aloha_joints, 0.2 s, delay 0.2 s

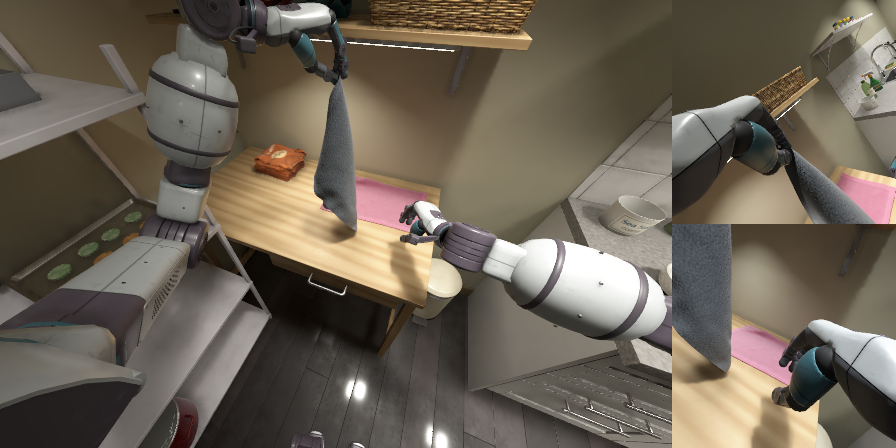R joints 70 56 -79 125 12 -56 89, 646 -101 975, 29 30 -91, 95 1 31, 40, tips 21 28 153, 30 88 154, 6 88 154. L joints 65 29 -10 111 67 -78 -8, 725 139 1358, 42 -40 -81, -52 63 -58, 0, tips 21 -51 152, 29 -70 155, 6 -65 152. Torso joints 532. Base. Head 12 48. Camera 152 17 1506, 65 14 -74, 21 -98 0
[1.140, 0.503, -0.166, 1.945, 1.177, -1.357, -0.138, 0.00, 0.021, -0.051, 0.152, 0.029, -0.070, 0.155, 0.006, -0.065, 0.152, 1.222, 0.969, -1.374, 2.186, 0.201, -0.984, 1.562, 0.34, 0.021, 0.028, 0.153, 0.030, 0.088, 0.154, 0.006, 0.088, 0.154, 0.532, 0.000, 0.000, 0.000, 0.209, 0.837]

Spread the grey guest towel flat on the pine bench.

[1.222, 0.470, -0.187, 1.776, 1.440, -1.447, -0.356, 0.00, 0.024, -0.074, 0.142, 0.029, -0.050, 0.147, 0.007, -0.061, 0.150, 1.213, 0.987, -1.348, 2.164, 0.241, -0.940, 1.597, 0.34, 0.021, 0.027, 0.153, 0.030, 0.088, 0.154, 0.006, 0.088, 0.154, 0.532, 0.000, 0.000, 0.000, 0.208, 0.837]
